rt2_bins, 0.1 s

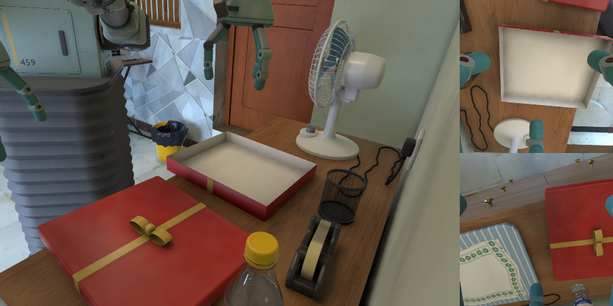R 518 61 227, -1 0 -100, 0 100 0, 142, tips 0 -82 147, 71 41 147, -71 41 147. L 411 462 295, 2 -1 -100, -22 -98 1, 106, tips 0 64 147, 51 -30 147, -51 -30 147. Camera 973 328 414, -87 19 -45, 18 98 6

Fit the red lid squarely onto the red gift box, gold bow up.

0 138 123 128 128 128 128 0 128 128 128 128 128 128 128 128 128 131 124 124 126 126 114 96 128 126 128 126 130 128 130 130 128
